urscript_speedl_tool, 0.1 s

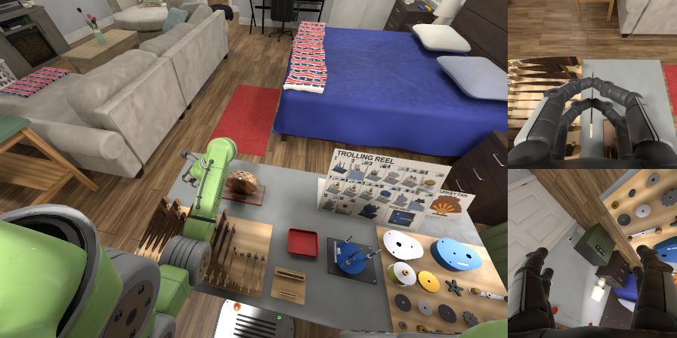R 772 541 -88, 64 77 -2, -50 44 75, 126, tips 18 -74 147, 18 74 147, -18 74 147, -18 -74 147. L -250 622 441, -62 77 15, 24 1 97, 0, tips 19 5 145, 18 -6 146, -18 -6 145, -18 5 145. Base. Head 12 52. Camera 817, 0 79 62, 100 0 0

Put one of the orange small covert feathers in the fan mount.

speedl(in_tool([0.000, 0.000, 0.000, 0.00, 0.00, 0.00]), a=5) # right
rq_move(0) # right
set_thumb([0.000, 0.000, 0.000]) # right
set_index([0.000, 0.000, 0.000]) # right
set_middle([0.000, 0.000, 0.000]) # right
set_ring([0.000, 0.000, 0.000]) # right
speedl(in_tool([0.000, 0.000, 0.000, 0.00, 0.00, 0.00]), a=5) # left
rq_move(255) # left
set_thumb([0.000, 0.000, 0.000]) # left
set_index([0.000, 0.000, 0.000]) # left
set_middle([0.000, 0.000, 0.000]) # left
set_ring([0.000, 0.000, 0.000]) # left
set_base([0.000, 0.000, 0.00])
set_head([0.00, 0.00])
